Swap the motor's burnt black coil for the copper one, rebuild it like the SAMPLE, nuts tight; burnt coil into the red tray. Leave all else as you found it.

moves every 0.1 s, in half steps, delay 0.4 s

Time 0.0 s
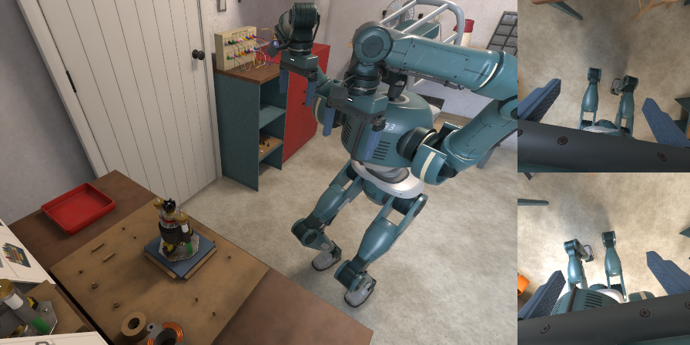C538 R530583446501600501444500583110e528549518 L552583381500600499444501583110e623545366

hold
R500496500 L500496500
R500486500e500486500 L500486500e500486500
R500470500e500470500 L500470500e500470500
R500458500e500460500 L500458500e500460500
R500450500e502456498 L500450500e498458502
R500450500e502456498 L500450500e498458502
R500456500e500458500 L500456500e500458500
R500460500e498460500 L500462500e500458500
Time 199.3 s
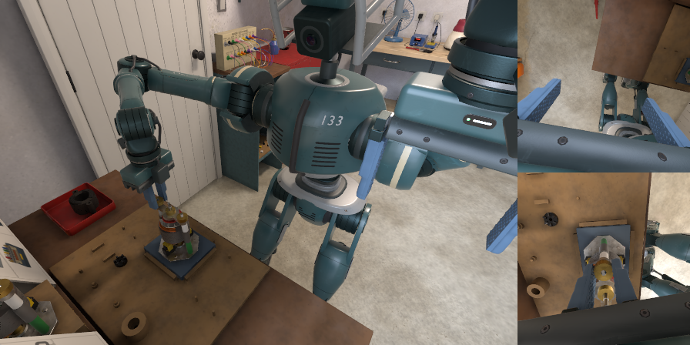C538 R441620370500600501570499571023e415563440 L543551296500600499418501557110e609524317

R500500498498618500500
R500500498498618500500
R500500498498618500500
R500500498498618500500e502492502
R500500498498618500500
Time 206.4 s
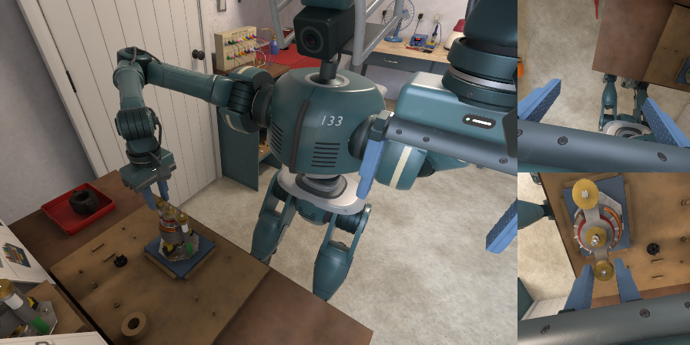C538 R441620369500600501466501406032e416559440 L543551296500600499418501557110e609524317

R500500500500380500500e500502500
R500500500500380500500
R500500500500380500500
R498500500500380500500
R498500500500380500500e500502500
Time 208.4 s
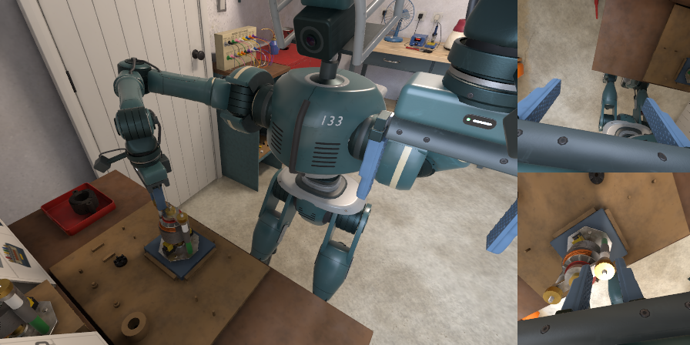C538 R441620369501600500417501556032e415566440 L543551296500600499418501557110e609524317

hold
R500500500500500500500
hold
hold
R500500500500550500500
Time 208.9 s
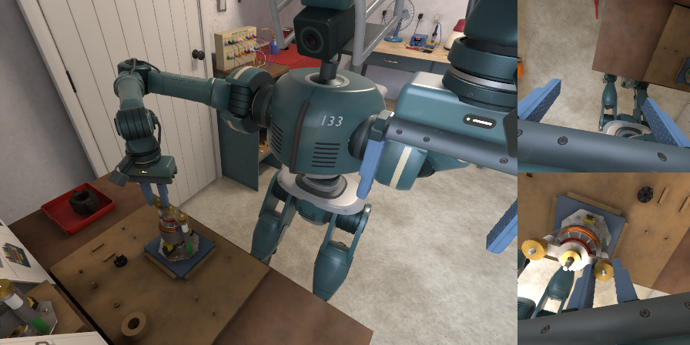C538 R441620369501600500400501505024e415566440 L543551296500600499418501557110e609524317

R500500500500600500500
R500500500500618500500e500496502
R502500500500618500500
R502500500500620500500e500494502
R502500500500620500500
R502500500500620500500e502488502
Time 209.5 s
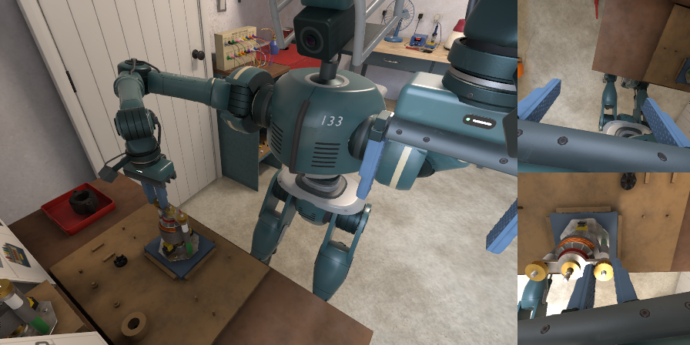C538 R441620370501600500419500559024e415566440 L543551296500600499418501557110e609524317

R502500500498620500500
R502500500498620500500
R502500498498620500500
R502500498498620500500e502492500
R502500498498620500500
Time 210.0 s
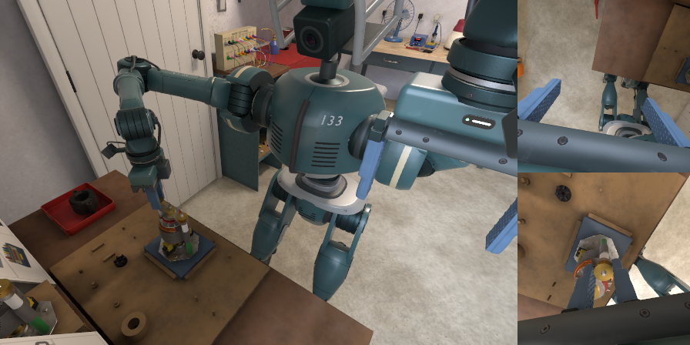C538 R440620370500600501517499598024e415564441 L543551296500600499418501557110e609524317

R502500498498620500500
R502500498498620500500e502492500
R500500498498620500500
R500500498498620500500
R500500498498620500500
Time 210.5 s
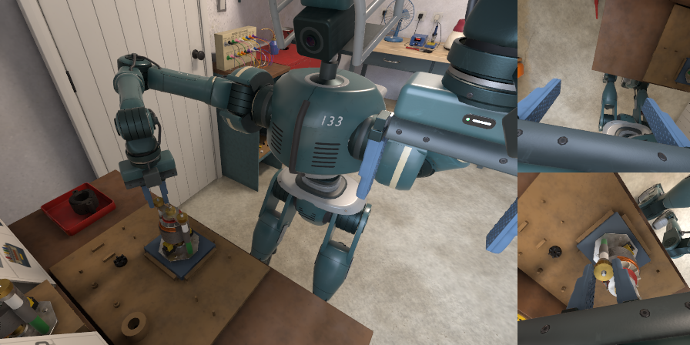C538 R441620370501600501599499517024e415563441 L543551296500600499418501557110e609524317

R500500498498620500500e502492502
R500500498500620500500
R500500498500620500500
R500500498500620500500e502492500
R500500498500620500500
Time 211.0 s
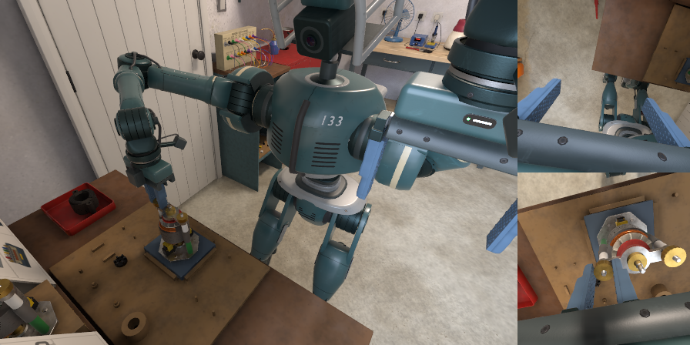C538 R441620370501600501567500426024e415561441 L543551296500600499418501557110e609524317

R500500500500620500500
R500500500500604500510e502490500
R500500500500522500508
R500500500500432500500
R500500500500388500500
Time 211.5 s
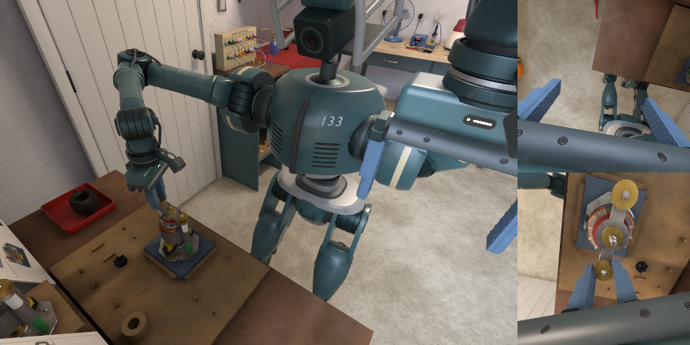C538 R441620370501600500463501407024e416560441 L543551296500600499418501557110e609524317

R498502500500380500500e498506502
R500500500500380500500
R500500500500380500500
R500500500500380502500
R500500502500380502500e500502502
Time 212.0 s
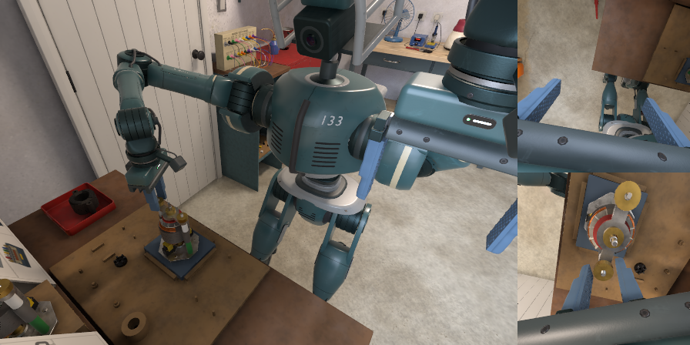C538 R441620370501600501522500402032e416560441 L543551296500600499418501557110e609524317

R500500500500380500500
R500500500500380500500
R500500500500380500500
R500500500500380500500e500502502
R500500500500380500500
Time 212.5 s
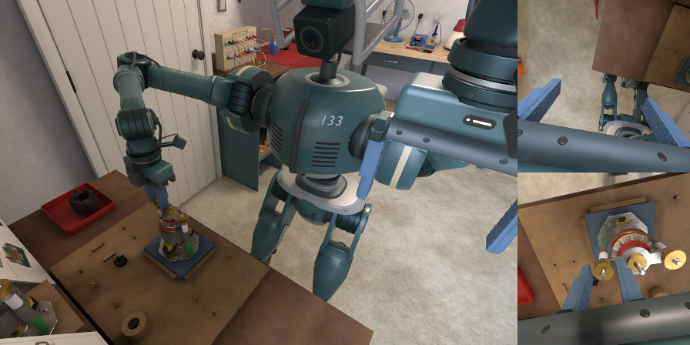C538 R441620370500600500597500477032e415562440 L543551296500600499418501557110e609524317

R500500500500380500500
R500500500500380500500
R500500500500380500500e500500498
R500500500500380500500
R500500500500380500500
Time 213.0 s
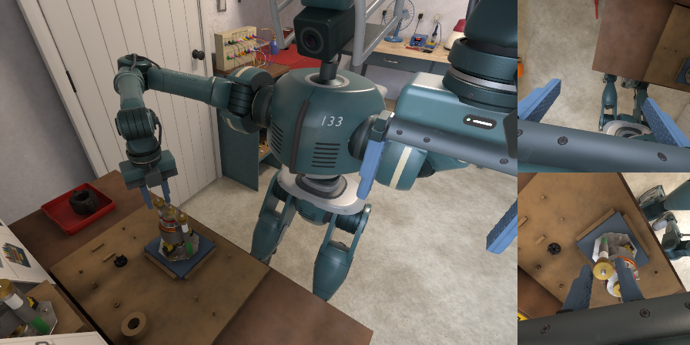C538 R441620370501600500572500570032e415564441 L543551296500600499418501557110e609524317

R500502502500380500500
R498500500500380500500e500502500
R500500500500380502500
R500498498500380502500
R500500500500380500500
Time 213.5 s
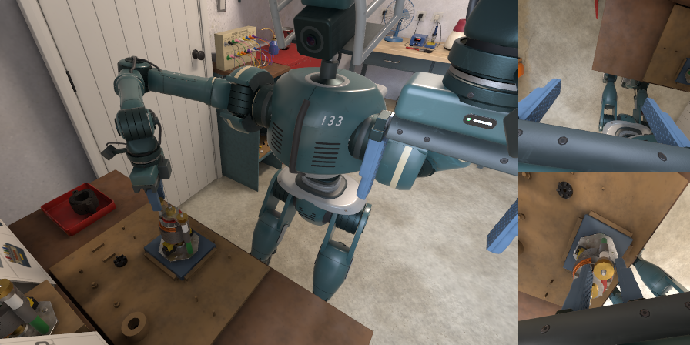C538 R441621370501600500459500591032e415565441 L543551296500600499418501557110e609524317

R500500500500388500481e500500500
R500500500500430500500
R500500500500474500500
hold
hold
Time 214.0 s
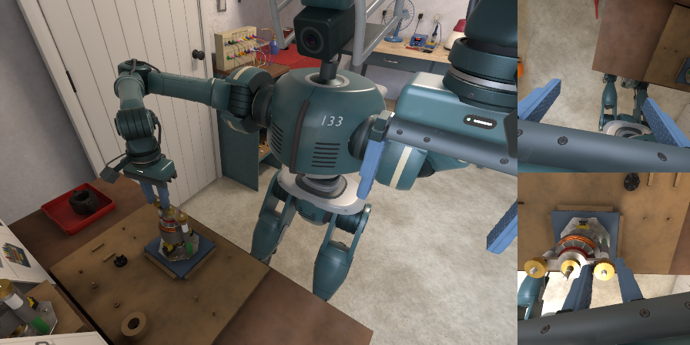C538 R441621370501600500401501516032e414566441 L543551296500600499418501557110e609524317

hold
R500502500500550500500
R500502500500600500500
R500502500500618500500e500496502
R500502500500620500500
R500502500500622498500e502492500
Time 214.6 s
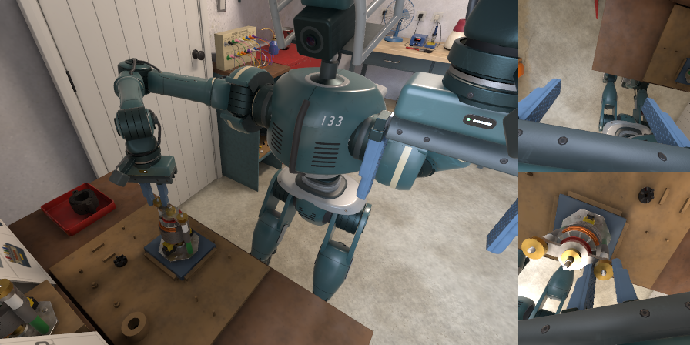C538 R441620370501600500402501518024e415566441 L543551296500600499418501557110e609524317

R500502500500620498500
R502502500500620498500
R502502500500620498500e500496502
R502502500500620498500
R502502500500620498500
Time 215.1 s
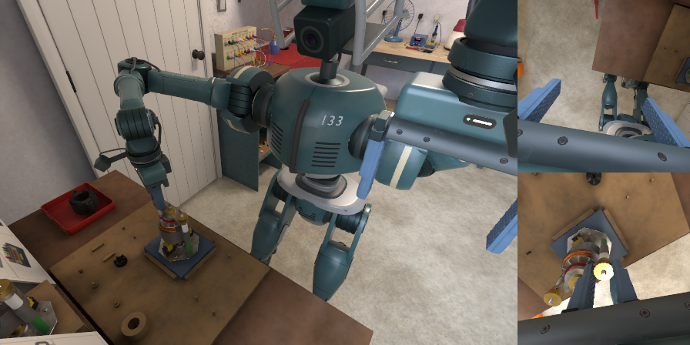C538 R441620370500600500462500593024e415565441 L543551296500600499418501557110e609524317

R502502500498620500500e502492502
R500502498498620500500
R500502498498620498500
R500502498498620500500e502494502
R500502498498622500500
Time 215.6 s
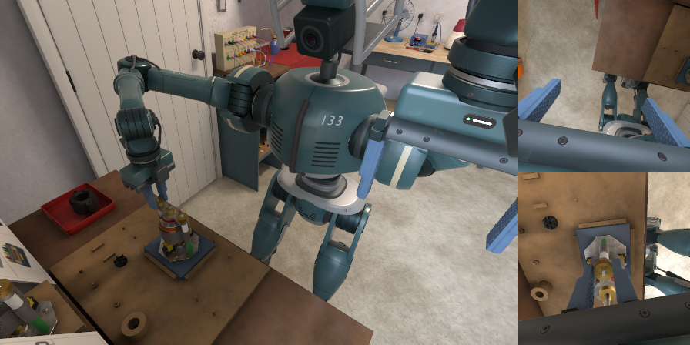C538 R441620370500600501575499567024e415563441 L543551296500600499418501557110e609524317

R500502498500622500500
R500502498500620500500e500492502
R500502498498620500500
R500502498498620500500
R500502498498620500500e502492500
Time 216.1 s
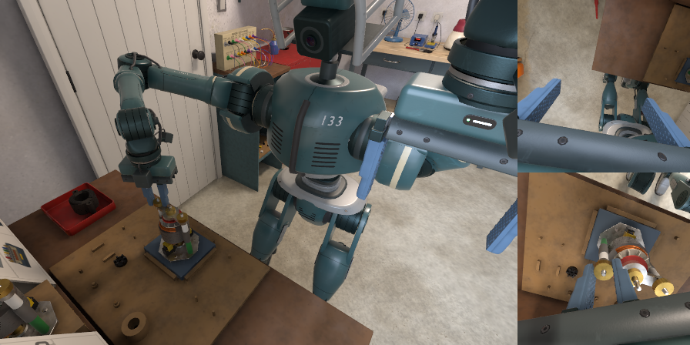C538 R441620370500600501592500462024e415562441 L543551296500600499418501557110e609524317

R500502498498620500500
R500502500498620500500
R500502500498620500500e502494504
R500502500498604500510
R500502500498522500508
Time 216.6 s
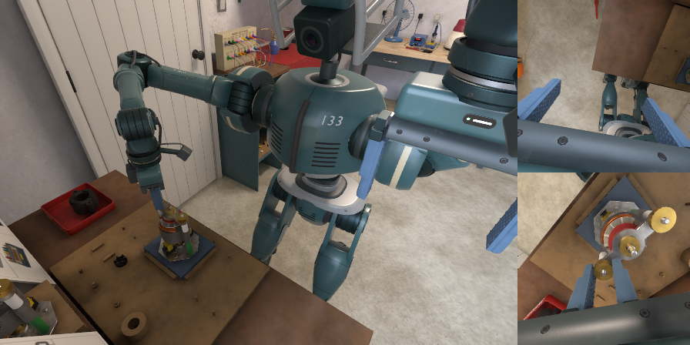C538 R441621370500600501517501402024e416560440 L543551296500600499418501557110e609524317

R500500500500432500500
R500500500500388500500e500502500
R500498498498380500500
R500498500498380500500
R500500500500380500500
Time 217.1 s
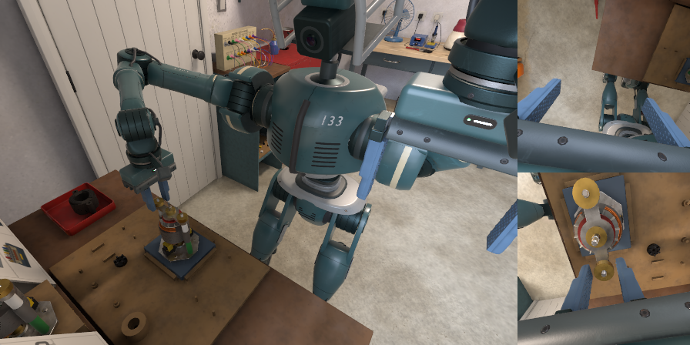C538 R441621370501600500457501410032e416560441 L543551296500600499418501557110e609524317

R500502500500380502500e500500498
R500500500500380502500
R500500500500380500500
R498500500500380500500
R498500500500380500500
